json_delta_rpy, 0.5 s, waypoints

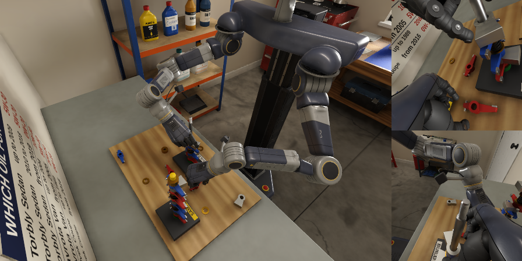R 459 18 187, -47 7 -88, 14 99 0, 41, tips 15 8 124, 15 85 125, 6 44 74, -10 41 66, -21 39 59. L 517 130 78, 0 0 -100, -70 71 0, 25, tips 16 -19 124, 15 -74 125, 6 -43 74, -10 -40 66, -21 -39 60. Base. Camera 792 462 808, -43 -55 -72, -79 61 1

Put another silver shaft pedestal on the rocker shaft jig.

{"right": {"position": {"x": 0.4, "y": -6.8, "z": -1.7}, "rotation": {"roll": -0.3, "pitch": 0.2, "yaw": -32.8}, "thumb": {"thumb_x": 0.0, "thumb_y": 0.1, "thumb_z": 0.0}, "index": {"index_x": 0.0, "index_y": 0.2, "index_z": 0.0}, "middle": {"middle_x": 0.0, "middle_y": 0.0, "middle_z": 0.1}, "ring": {"ring_x": 0.0, "ring_y": -0.8, "ring_z": 0.5}, "little": {"little_x": 0.3, "little_y": 0.1, "little_z": 0.1}}, "left": {"position": {"x": 0.1, "y": 0.2, "z": -0.1}, "grip": 0.25, "thumb": {"thumb_x": 0.2, "thumb_y": -0.7, "thumb_z": 0.1}, "index": {"index_x": 0.0, "index_y": 0.1, "index_z": 0.0}, "middle": {"middle_x": 0.0, "middle_y": 0.3, "middle_z": 0.1}, "ring": {"ring_x": -0.1, "ring_y": -0.2, "ring_z": -0.8}, "little": {"little_x": 0.4, "little_y": -0.1, "little_z": 0.1}}, "base": {"forward": -0.1, "left": 0.1, "turn_left": 0.0}}
